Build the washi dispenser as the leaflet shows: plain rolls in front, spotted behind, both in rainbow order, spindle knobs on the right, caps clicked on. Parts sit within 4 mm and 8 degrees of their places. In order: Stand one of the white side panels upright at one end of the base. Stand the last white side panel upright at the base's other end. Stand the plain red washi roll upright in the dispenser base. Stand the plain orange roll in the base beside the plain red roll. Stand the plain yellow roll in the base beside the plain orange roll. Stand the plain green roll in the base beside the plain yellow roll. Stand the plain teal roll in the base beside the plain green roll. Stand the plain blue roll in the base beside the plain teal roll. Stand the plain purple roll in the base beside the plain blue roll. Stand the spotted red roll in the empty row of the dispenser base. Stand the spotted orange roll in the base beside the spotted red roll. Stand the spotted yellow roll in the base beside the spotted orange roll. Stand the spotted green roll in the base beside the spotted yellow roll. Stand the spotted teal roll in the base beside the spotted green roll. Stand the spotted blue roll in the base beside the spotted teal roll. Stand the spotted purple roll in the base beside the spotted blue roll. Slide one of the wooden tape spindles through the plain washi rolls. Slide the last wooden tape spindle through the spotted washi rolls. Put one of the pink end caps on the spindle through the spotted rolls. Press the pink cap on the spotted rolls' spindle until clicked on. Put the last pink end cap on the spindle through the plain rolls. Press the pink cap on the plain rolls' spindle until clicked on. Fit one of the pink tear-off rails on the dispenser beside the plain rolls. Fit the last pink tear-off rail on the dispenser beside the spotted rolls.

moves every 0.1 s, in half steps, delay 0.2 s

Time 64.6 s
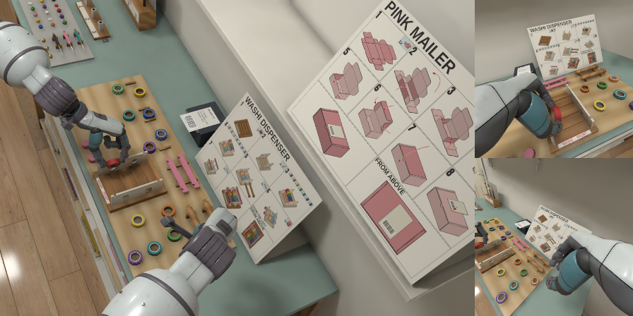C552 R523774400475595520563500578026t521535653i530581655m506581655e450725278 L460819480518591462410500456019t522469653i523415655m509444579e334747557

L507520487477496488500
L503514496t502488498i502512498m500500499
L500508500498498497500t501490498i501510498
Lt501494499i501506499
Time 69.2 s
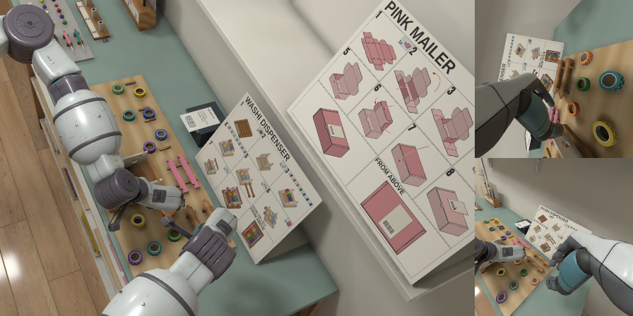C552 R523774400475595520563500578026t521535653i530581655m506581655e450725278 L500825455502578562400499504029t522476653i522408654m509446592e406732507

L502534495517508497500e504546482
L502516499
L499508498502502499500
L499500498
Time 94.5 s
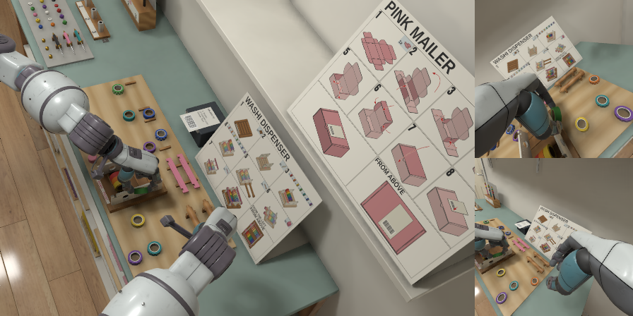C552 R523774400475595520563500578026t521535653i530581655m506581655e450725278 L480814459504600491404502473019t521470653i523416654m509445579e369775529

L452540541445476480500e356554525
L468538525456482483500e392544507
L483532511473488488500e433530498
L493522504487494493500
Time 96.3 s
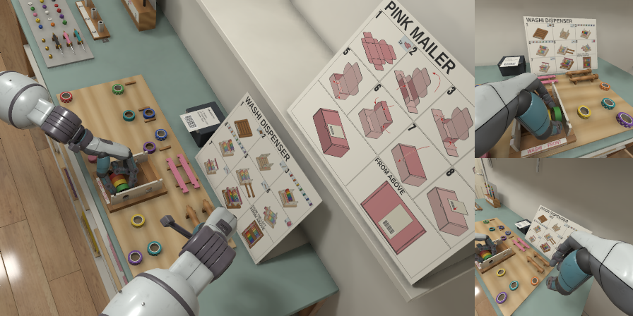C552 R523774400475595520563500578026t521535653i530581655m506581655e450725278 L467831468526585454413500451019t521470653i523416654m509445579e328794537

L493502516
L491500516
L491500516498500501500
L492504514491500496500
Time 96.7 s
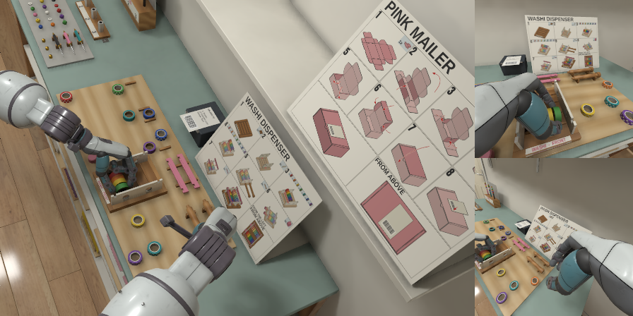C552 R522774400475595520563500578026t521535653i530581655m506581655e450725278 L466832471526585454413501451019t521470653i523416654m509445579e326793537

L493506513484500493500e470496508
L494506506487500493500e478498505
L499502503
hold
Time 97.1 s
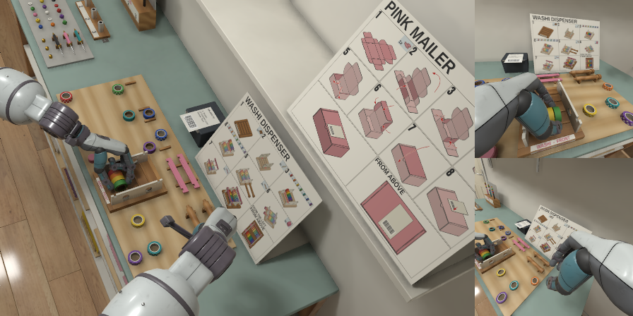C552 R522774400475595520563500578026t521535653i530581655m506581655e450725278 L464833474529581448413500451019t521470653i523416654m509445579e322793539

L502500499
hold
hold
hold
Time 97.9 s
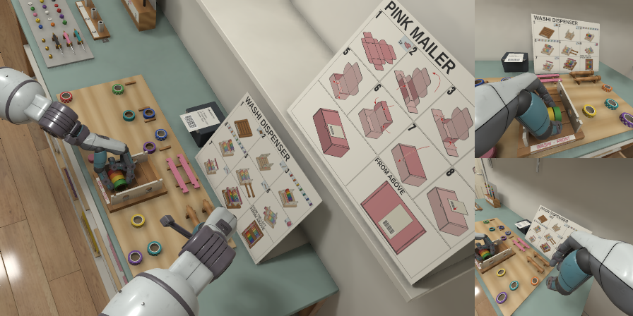C552 R522774400475595520563500578026t521535653i530581655m506581655e450725278 L464833474529580448413500451020t521470653i523415655m509445579e321792539

Lt500501500i500499500
Li500499500
L499494498t500504500i499496500
L500482500
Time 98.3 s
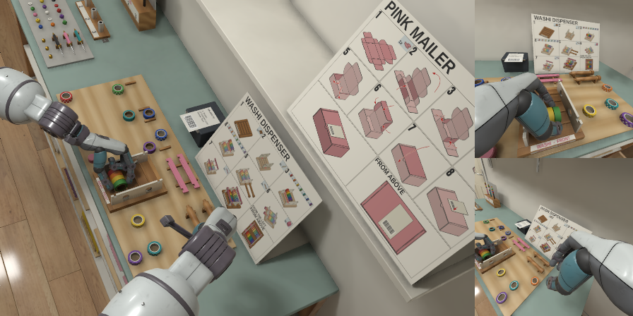C552 R522774400475595520563500578026t521535653i530581655m506581655e450725278 L464833474529580448413500451023t521472653i522414655m509445579e321792539

L501458502503500501500t500502500m500501503
L501440502504502503500i500498500m500501507
L504438507514506508500m500502509
L504450516526508513500m500500508e545450523
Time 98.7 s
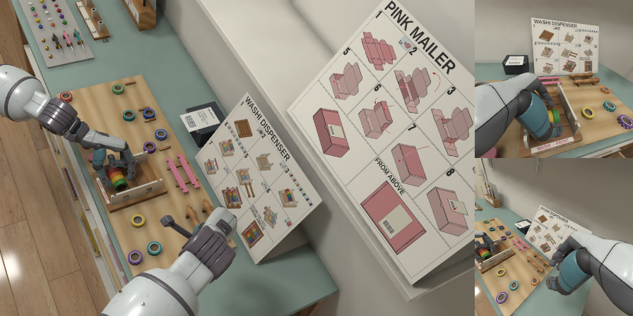C552 R522774400475595520563500578026t521535653i530581655m506581655e450725278 L464828474529581448413500451027t521475653i522410655m509445581e321791540

L504470537539512517500m500500506
L502488558547516522500m500499504
L503498580552518524500
L503500597554518523500
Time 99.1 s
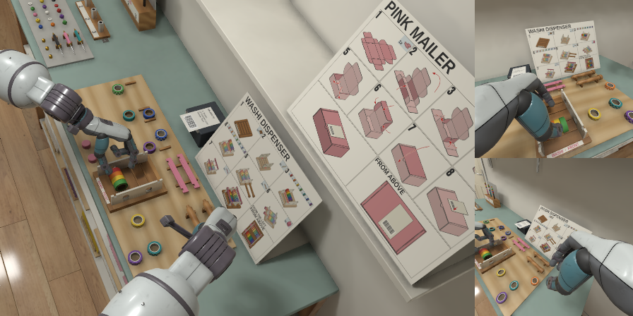C552 R523774400475595520563500578026t521535653i530581655m506581655e450725278 L464820479518592465410501457027t521475653i522409655m509446591e329782544

L499504606552516519500t501501501m500500501e524446519
L498506611551514518500e515450519
L498508616550514516500e509460516
L497512614549516514500e502470512
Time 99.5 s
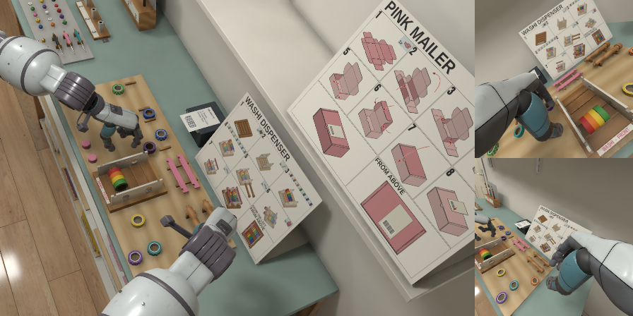C552 R523774400475595520563500578026t521535653i530581655m506581655e450725278 L464821501501600500405501469028t521476653i522408655m509446592e336771548

L498516611551516513500e499474510
L497520607554516511500e499482507
L497526593557516507500e501492502
L495532578557516507500
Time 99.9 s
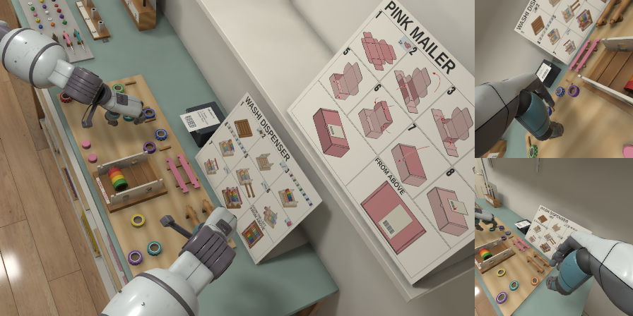C552 R522774400475595520563500578026t521535653i530581655m506581655e450725278 L463823526493593535402500480029t522476654i522408655m509446593e336764551

L497536557553516505500
L497540536546514504500
L499536514531510503500
L500526504517506502500
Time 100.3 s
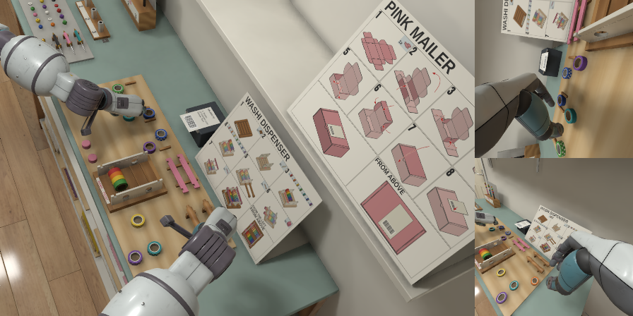C552 R522774400475595520563500578026t521535653i530581655m506581655e450725278 L462829543495573568400501491029t522476654i522408655m509446593e336763551

L500514500507502501500
hold
hold
hold
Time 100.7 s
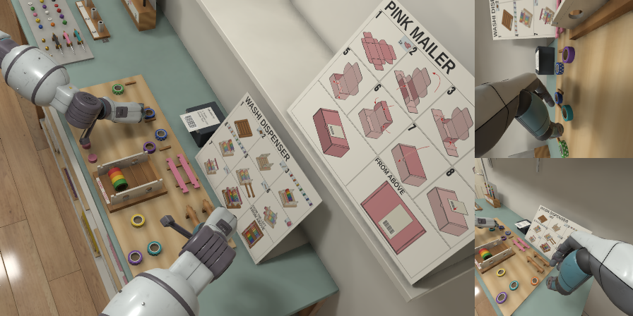C552 R523774400475595520563500578026t521535653i530581655m506581655e450725278 L462833545496564577400500495029t522476654i522408655m509446593e338767550

hold
L500508500
L500518500e503502498
L500530500501500497500e504508495
L503534501
L500532500500500500500
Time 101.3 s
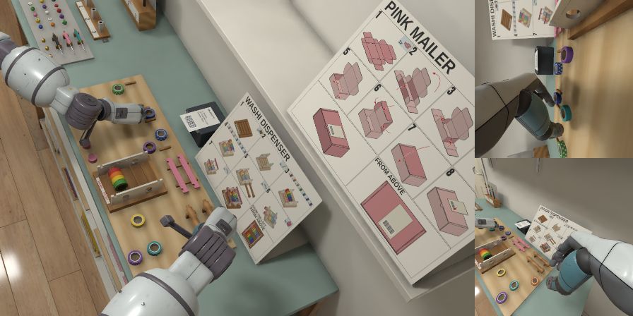C552 R522774400475595520563500578026t521535653i530581655m506581655e450725278 L462835545496564576400500495029t522476654i522408655m509446593e338767549

L502520499
hold
hold
hold
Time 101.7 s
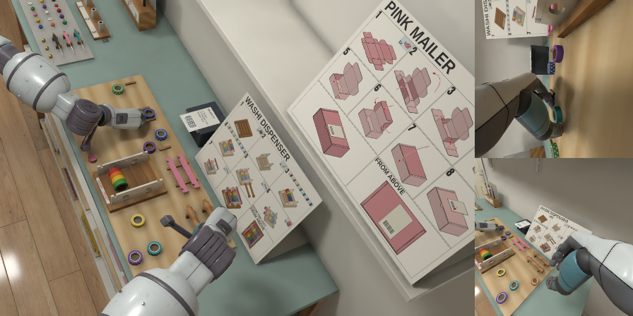C552 R523774400475595520563500578026t521535653i530581655m506581655e450725278 L462840545496564577400501494029t522476654i522408655m509446593e338769548

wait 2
Lt500495500i500504500
Lt500494500i500505500
Lt500494500i500505500
Lt500495500i501505500
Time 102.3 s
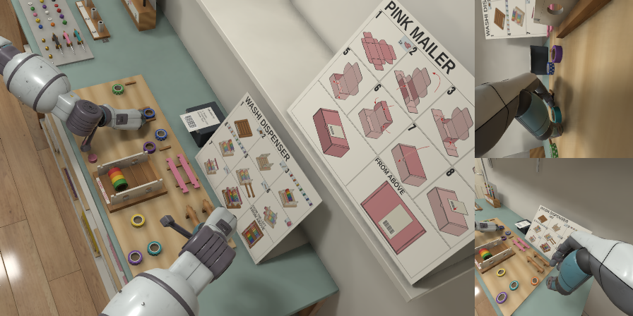C552 R522774400475595520563500578026t521535653i530581655m506581655e450725278 L462841545497564577400501495026t521474654i522410655m509446593e339770548

Lt500499500i500502500
Lt501495499i501505499m500500499
Lt501489498i501510498m500500496
Lt501485496i502514496
L500498500m500500496
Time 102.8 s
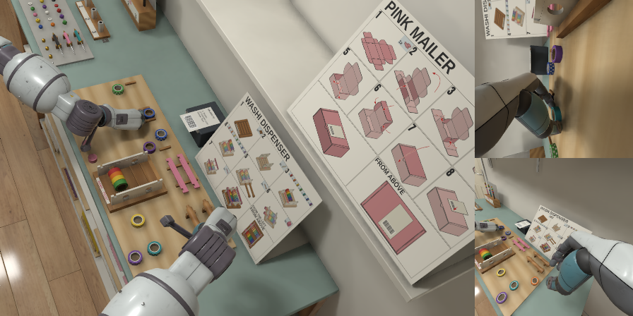C552 R522774400475595520563500578026t521535653i530581655m506581655e450725278 L462841545497564577400501495020t521470654i523414655m509446592e338770548

L499490498t501485497i502515497m500500496
L499472494t501490498i501510498m500500496
L501448481t501494499i501507499m500500496
L505432459493498499500m500500496e511476508
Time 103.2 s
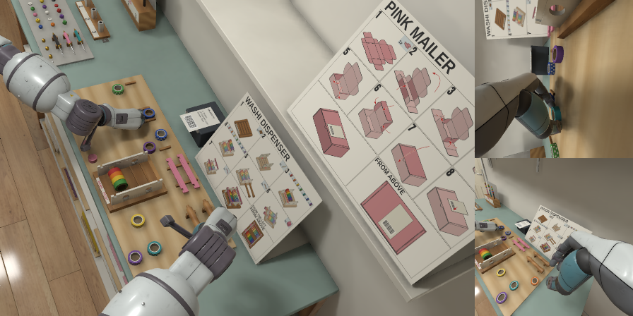C552 R523774400475595520563500578026t521535653i530581655m506581655e450725278 L462839545497564577400501495018t521469653i523415655m509446586e338769548

L506428433479494500500t500492499m500500496e518476504
L508436411464490497500t500490498i501509498m500500497e524486498
L509448397451484495500t500489498i501510498m500499497e523498492
L507466389442482494500t501488498i501512498e521512488
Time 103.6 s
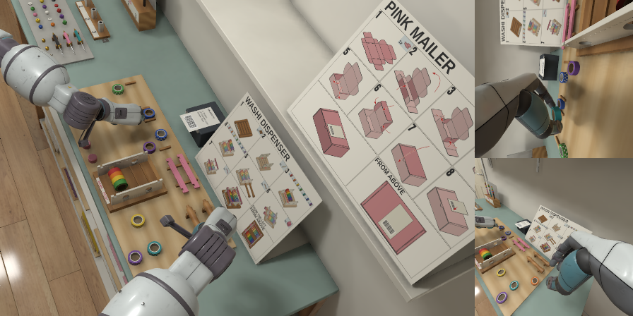C552 R522774400475595520563500578026t521535653i530581655m506581655e450725278 L463826534496571570400501492019t521470653i523414655m509446581e340765549

L508472386439482493500t502486497i502513497e517518486
L507482384438482491500t502485497i502515497e512528484
L509482383439482488500e505536481
L505492385438482484500e494544481
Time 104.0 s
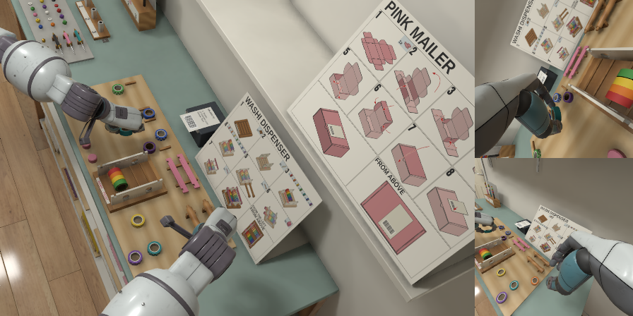C552 R522774400475595520563500578026t521535653i530581655m506581655e450725278 L464820510494593536402501480019t521469653i522415655m509445579e344767547

L506496387437480482500e485552481
L504502400438480479500e471558480
L502508412437480478500e453564481
L498514435441482476500
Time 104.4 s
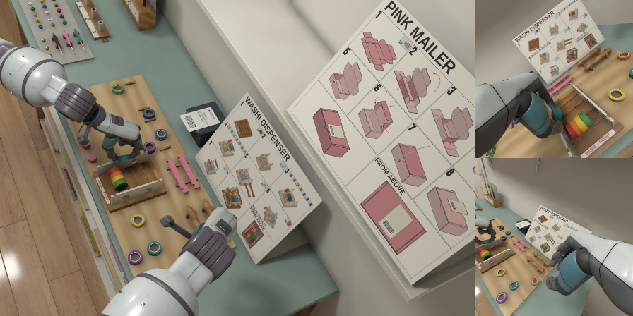C552 R522774400475595520563500578026t521535653i530581655m506581655e450725278 L466818484503600493406500466019t522469653i522415655m509445579e343775544

L495520455445482475500
L497520474458486478500
L498520488473492485500
L498516497486496492500t501488497i502512497
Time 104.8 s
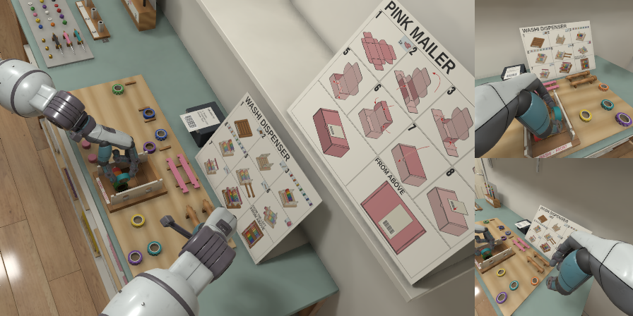C552 R522774400475595520563500578026t521535653i530581655m506581655e450725278 L467820470522587456411499454019t522469653i522415655m509445579e333788539

Lt501489498i502511498m500499499
Lt501493499i501507499
Lm500499500
Lm500500501
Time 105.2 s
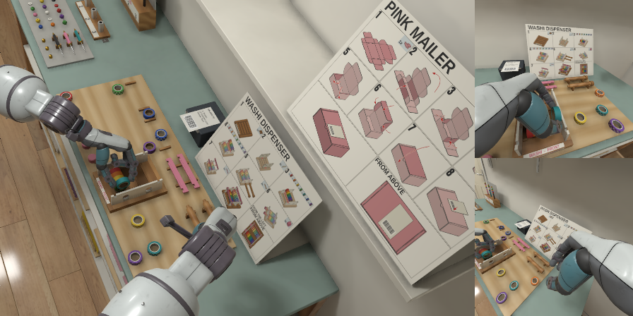C552 R523774400475595520563500578026t521535653i530581655m506581655e450725278 L467822469528582449412500452020t522469653i523415655m509444578e326793537

hold
hold
L502520499504496503500
L501540497507494505500
L500548496507496505500i501508498e505516488
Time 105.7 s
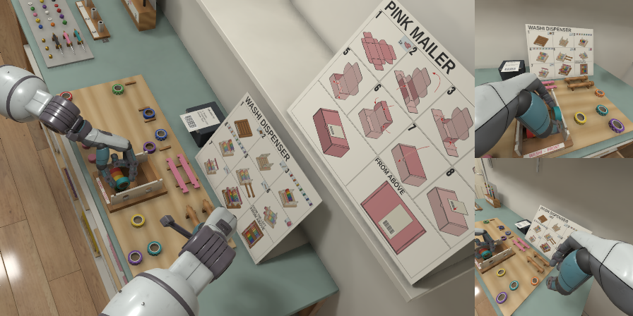C552 R522774400475595520563500578026t521535653i530581655m506581655e450725278 L467822469528582449412500452020t522470654i523414655m509444579e326793537

L500538500505498502500i501507498e502508495
L499524503
L497514506
L493504513
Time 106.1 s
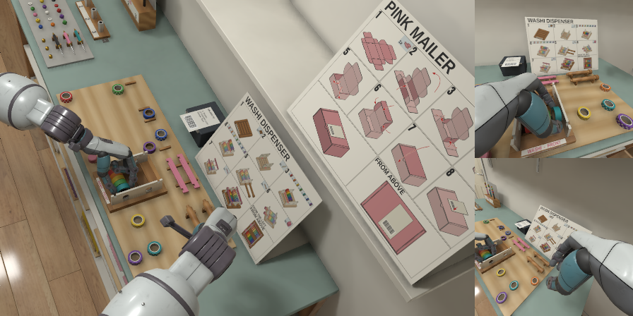C552 R523774400475595520563500578026t521535653i530581655m506581655e450725278 L467831469527585454414500450020t522470654i523414655m509444579e327796535

L491502516
L489500517
L491502516
L492504514493500495500
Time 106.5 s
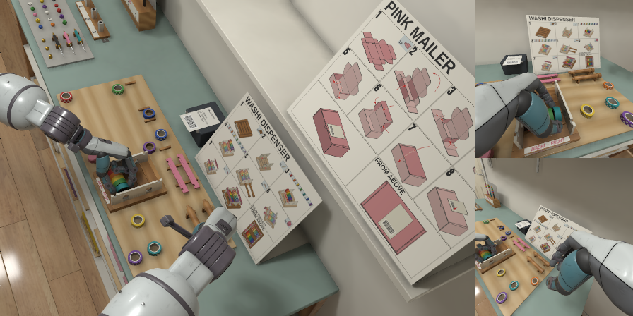C552 R522774400475595520563500578026t521535653i530581655m506581655e450725278 L466832471527585454414500449020t522470654i523414655m509444579e325796536

L494506510486500492500
L495506507487500493500t500492498i501508499
Lt500493498i501507499
hold
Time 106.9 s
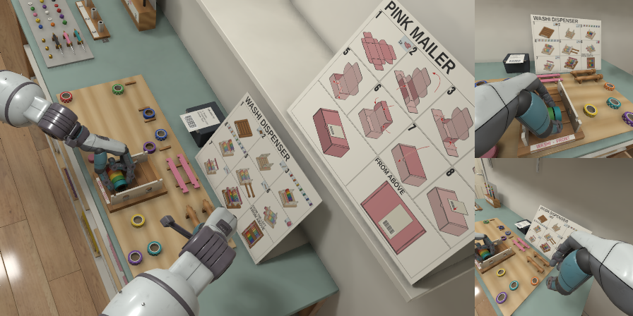C552 R523774400475595520563500578026t521535653i530581655m506581655e450725278 L464833473529582450414500449020t522470654i523414655m509444579e320796537

hold
hold
hold
L500502500t500495499i500506499
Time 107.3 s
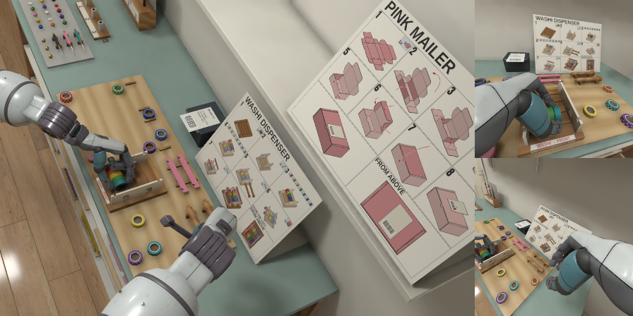C552 R523774400475595520563500578026t521535653i530581655m506581655e450725278 L464833474530580448414500450020t522469653i523414655m509444579e319796537

Lt500498500i500502500
Lt500501500i500499500
L500502500
Lt500501500i500499500
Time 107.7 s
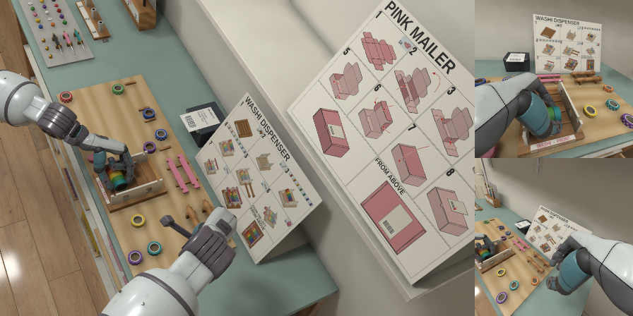C552 R522774400475595520563500578026t521535653i530581655m506581655e450725278 L464833474530580448414500449021t522470653i522414655m509444579e319796537

Lt500501500i500499500
L502492499t500503500i500497500
L502482499t500505500i499495500m500501504
L500458500503502501500t500504500i499497500m500500507
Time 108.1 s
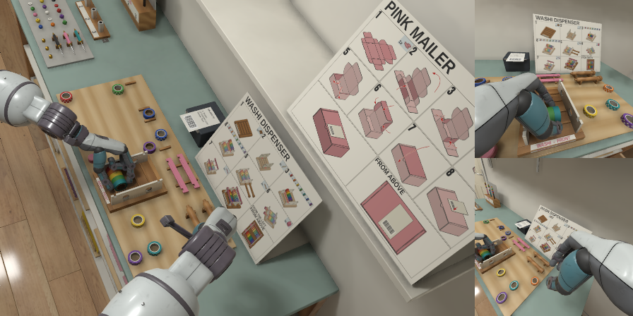C552 R522774400475595520563500578026t521535653i530581655m506581655e450725278 L464833474530580448414500450023t521471653i522412655m509444579e319796537

L501440502505502504500m500500507
L506438510514504508500m500500507e536458524
L508450523527508515500m500501506
L514472545541512521500m500501505
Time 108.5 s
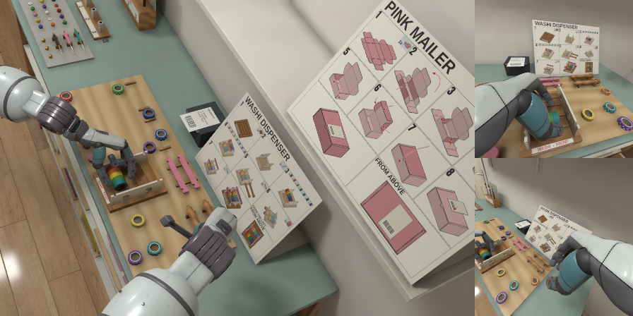C552 R522774400475595520563500578026t521535653i530581655m506581655e450725278 L464826474529581449413500450029t521476653i522408655m509444585e321793539

L520488565550514525500m500500502
L523498588552514524500m500500502
L527500602551514522500e554442516
L525504612550514520500e544446514
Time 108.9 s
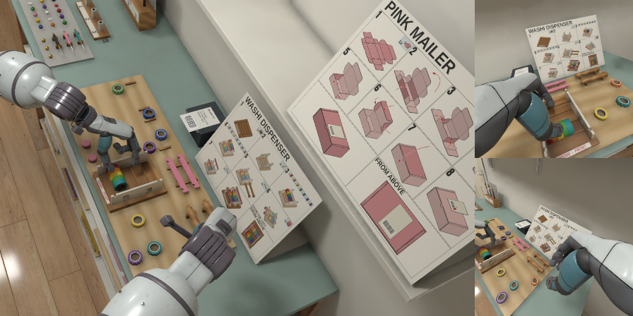C552 R522774400475595520563500578026t521535653i530581655m506581655e450725278 L466820483515594471410501457029t521476653i522408655m509445592e332783543

L526506613547512519500e538454511
L525510614546512518500e531462506
L525512614547512515500e527468503
L524514613551512513500e526472502
